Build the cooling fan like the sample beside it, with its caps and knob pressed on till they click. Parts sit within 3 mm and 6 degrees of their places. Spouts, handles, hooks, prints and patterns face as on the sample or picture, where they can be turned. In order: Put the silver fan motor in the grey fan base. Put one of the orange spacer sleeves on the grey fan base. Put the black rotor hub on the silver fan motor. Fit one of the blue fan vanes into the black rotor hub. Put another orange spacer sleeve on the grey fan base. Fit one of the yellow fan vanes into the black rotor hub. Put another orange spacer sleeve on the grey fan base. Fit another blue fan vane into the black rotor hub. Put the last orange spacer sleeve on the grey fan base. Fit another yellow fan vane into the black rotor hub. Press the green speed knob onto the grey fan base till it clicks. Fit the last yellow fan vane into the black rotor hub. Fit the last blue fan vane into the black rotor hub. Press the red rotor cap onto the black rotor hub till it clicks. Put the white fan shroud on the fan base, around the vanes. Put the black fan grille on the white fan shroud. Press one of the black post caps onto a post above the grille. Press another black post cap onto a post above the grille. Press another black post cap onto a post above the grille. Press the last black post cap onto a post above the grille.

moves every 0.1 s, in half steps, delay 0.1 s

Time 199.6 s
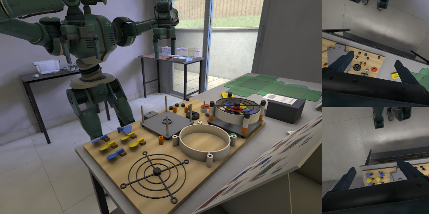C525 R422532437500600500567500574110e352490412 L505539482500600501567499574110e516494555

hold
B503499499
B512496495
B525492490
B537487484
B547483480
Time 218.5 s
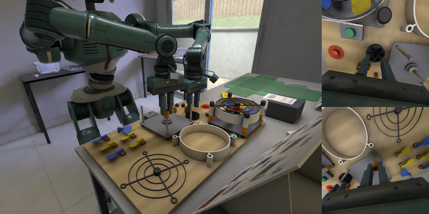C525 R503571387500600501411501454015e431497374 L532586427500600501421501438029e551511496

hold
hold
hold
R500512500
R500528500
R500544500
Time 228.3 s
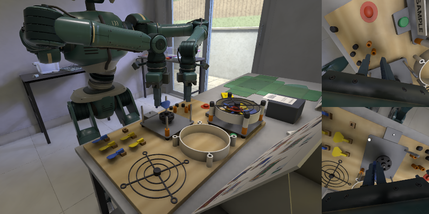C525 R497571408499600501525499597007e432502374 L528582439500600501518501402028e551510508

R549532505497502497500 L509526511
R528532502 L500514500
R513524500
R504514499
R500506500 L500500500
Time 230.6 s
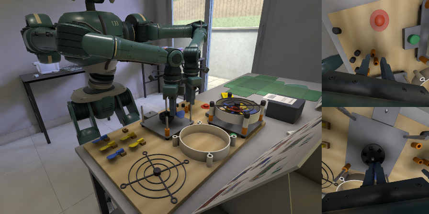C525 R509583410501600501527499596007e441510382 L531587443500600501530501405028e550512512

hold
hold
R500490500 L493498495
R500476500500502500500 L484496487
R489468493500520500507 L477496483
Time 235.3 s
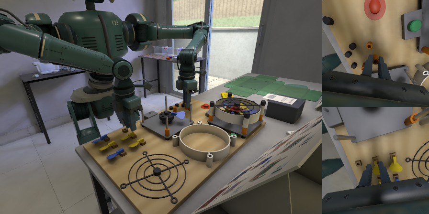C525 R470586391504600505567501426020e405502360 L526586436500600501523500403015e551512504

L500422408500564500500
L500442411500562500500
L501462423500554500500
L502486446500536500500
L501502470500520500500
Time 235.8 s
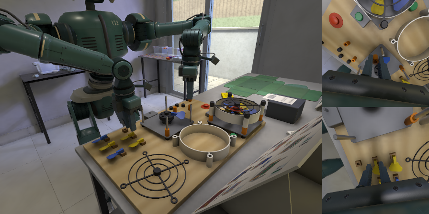C525 R470586391504600505567501426020e405502360 L527569414500600501471501404015e549505485

L500508487500510500500
L502506496
L500504500
hold
hold
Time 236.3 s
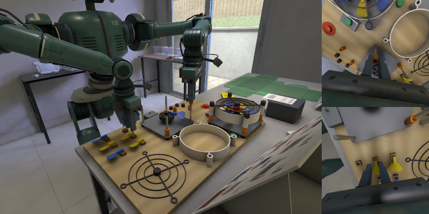C525 R470586391504600505567501426020e405502360 L527570410500600501462501408015e548505481

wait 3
L500502500
L501504502499498498500
L501508502
L500510500
L502510499
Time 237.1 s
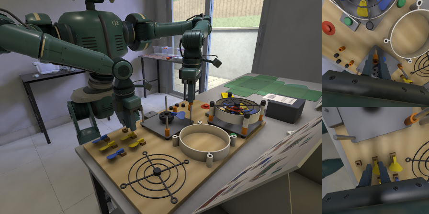C525 R470586391504600505567501426020e405502360 L527571411501600501463501407015e548505482

L500510500
hold
hold
hold
L500512500
L500528500
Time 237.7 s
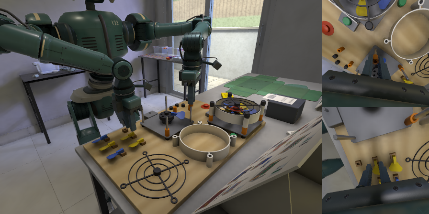C525 R470586391504600505567501426020e405502360 L527572410501600501463501407015e548506481

L500542500
R500502500 L500550500
R500514500 L500554500
R500528500 L500552500
R500532500 L500540500
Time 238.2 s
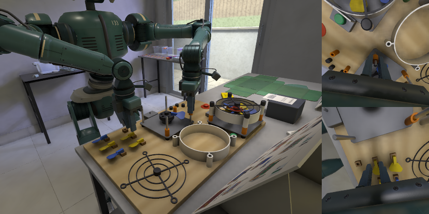C525 R470587391504600505567501426020e406502360 L527583411501600501463501407015e547511480

R500528500 L502526499
R500516500 L500512500
L500504500
hold
R500500500500500500480 L500500500500500500510
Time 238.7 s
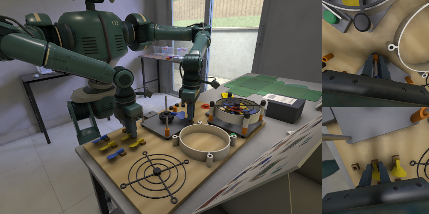C525 R470592391504600505567501426020e407506360 L527590410501600501463501407015e547514480

hold
hold
hold
hold
hold
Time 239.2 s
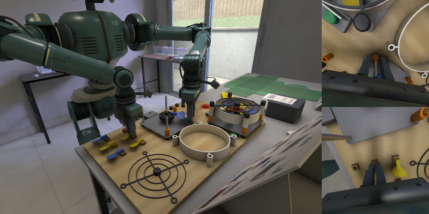C525 R470592391504600505567501426007e407506360 L527590411501600501463501407025e547515480

R500490500 L500484500
R501478502 L500466500
R510468505500492500500 L500440500
R522464510500480500500 L500424500500500500503e501460507
R539462515498466501500 L501422502500502500500
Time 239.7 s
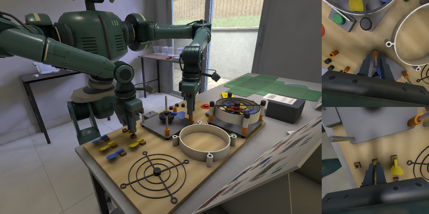C525 R472588392504600505570501428007e407504360 L527580410501600501463501407025e548512480

R551464520498454501500 L499436511500506500500
R565466527497442503500 L498466541501516502500
R574468532496432501500 L497494571501526502500
R578474533497428500500 L495520596500536500500
R576480530497430500500 L492536609500542500500
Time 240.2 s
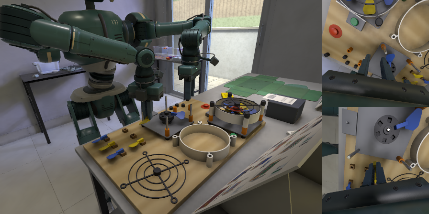C525 R488578399500600503596501471007e420501366 L527570421501600501450501414028e550505489

R567488527497438500500 L491546610501544502500
R556496523497448500500 L493550603501540502500
R543502516499460498500 L495548580500532500500
R527506511499472498500 L495544559500524500500
R515510506499484498500 L497536531
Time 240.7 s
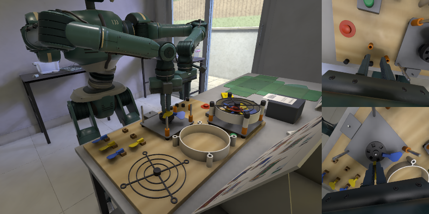C525 R503577405500600501598500519007e434504376 L525582447500600500423500436028e550510514

R510510502500492500500 L499526511501504502500
R506508500 L500514500
R500506500
L500500500
hold
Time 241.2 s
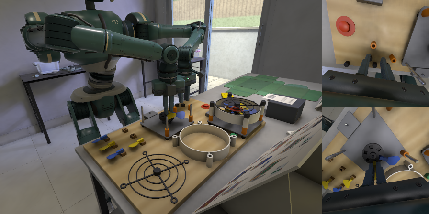C525 R504579405500600501597500524007e437506378 L524587449500600501421500439028e550513517

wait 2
R500502500
R500504500
R500508500
R500510500
R500510500
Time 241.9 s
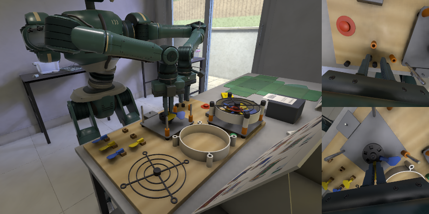C525 R504580405500600501597500524007e437506378 L524587449500600501421500439028e550513517

R500510500
R500510500
R501510502
hold
hold
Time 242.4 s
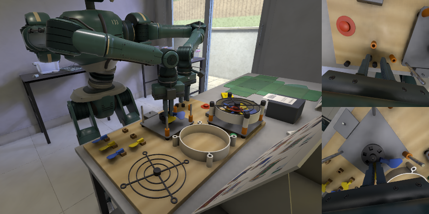C525 R504583405500600501597500524007e437508378 L524587449500600501421500439028e550512517

hold
R500500500500498500510 L491496492
R500498500500498500506 L481494484e505492475
R499484498 L471494478
R495470497502504499507 L465494474
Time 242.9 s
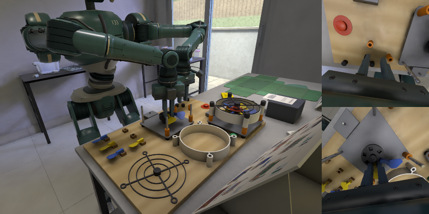C525 R504582406499600501597500525013e437508378 L522586447500600501421500439028e550512515

R471466488502514499500e473466478 L464496473
R438474476501528502500e447466459 L468500475
R406484464501542502500e421468444 L476506481
R387496457503552500500 L484510487
R377504454503556500500
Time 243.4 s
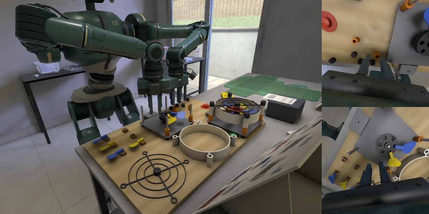C525 R489576400500600502600500501020e426501370 L514586441500600501421500439028e551512504

R373510456501556502500
R375512454501556502500
R375516454503556500500
R377520454503554500500e370502482
R384524456503552500500e378504496
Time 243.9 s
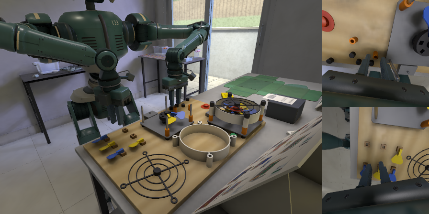C525 R456579387502600504587500452020e394498357 L514587441500600501421500439028e551513503

R402524465501544502500
R421524472501534502500
R450522482501522502500
R474522491501512502500
R490512495
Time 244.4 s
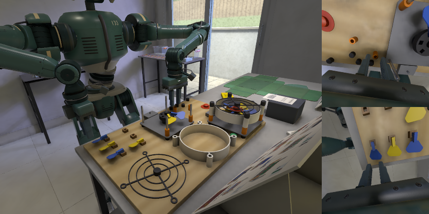C525 R436585380504600505568501426020e368501358 L513587441500600501421500439028e551513503

hold
hold
hold
L498516501
L498530501502500499500
L500534500
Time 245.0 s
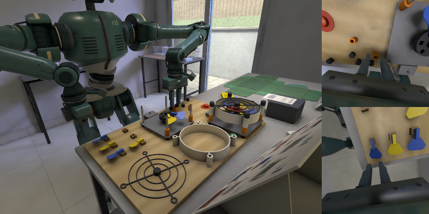C525 R435586379503600505567502426020e367502358 L513588441500600501421500439028e551513502

L502526499
L500516500
hold
hold
L500500500500500500472
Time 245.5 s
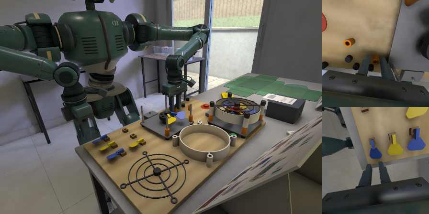C525 R435586379503600505567502426020e367502358 L513594441500600501421501439028e551516501

hold
hold
hold
hold
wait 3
L500484500
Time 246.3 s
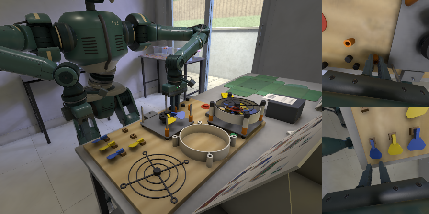C525 R435586379503600505567502426020e367502358 L513594441500600501421501439014e551516501

L499462498
Re500500500 L492428494e501466502
Re500502500 L484402487e501454492
L468392472500500500500e497450466
L451398458e492452438
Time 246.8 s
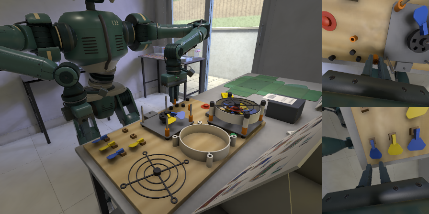C525 R435586379503600505567502426020e367502358 L512580439500600501421501439014e551510501

L430420439e484458404
R500500500 L414448426e473466384
L407480419e461486373
L409506420e450498380
L423524434e455512404
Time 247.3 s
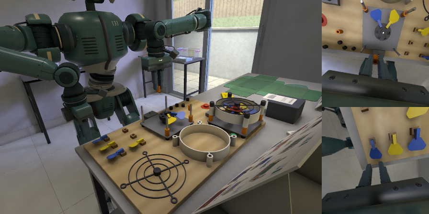C525 R435586379503600505567502426020e367502358 L493562423501600501421502439014e545500475

L442532450e460518429
L464530467
L482526481
L494516492
L499508498
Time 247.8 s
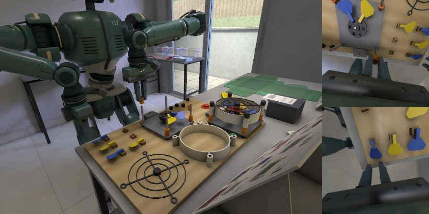C525 R435586379503600505567502426020e367502358 L479569411501600501421501439014e536503458

hold
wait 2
L501502502
L501506502
L500508500
L500510500
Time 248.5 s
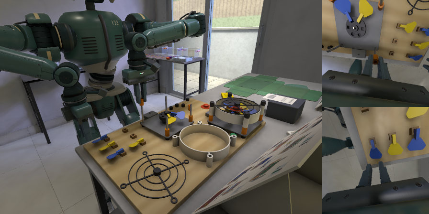C525 R435586379503600505567502426020e367502358 L479570411501600501421501439014e536504458

L500510500
L500510500
hold
hold
hold
